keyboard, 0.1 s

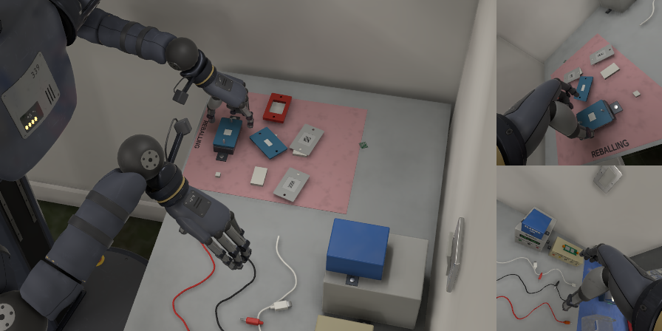R -111 1199 774, 0 100 0, 91 0 -42, 96, tips 15 -12 123, 21 106 124, 4 106 125, -13 107 122, -28 104 102. L -103 1471 1281, 0 100 4, -98 -1 20, 53, tips 15 1 124, 15 -90 126, 6 -43 75, -10 -40 66, -21 -39 60. Base. Camera 1539, -3 79 61, 100 4 0

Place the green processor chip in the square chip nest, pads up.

L> d18 f1 s1 q1 x13 thumb 0 -4 -5 index 1 5 -9
